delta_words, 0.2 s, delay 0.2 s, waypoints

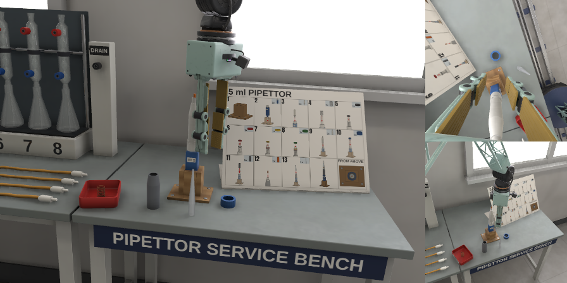R 6 270 905, -1 100 0, -61 -1 -80, 50. Base. Camera 430, 1 29 96, 100 -5 0

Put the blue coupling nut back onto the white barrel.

R right 36 down 74 near 16 tipright 1 open 8 B500500500
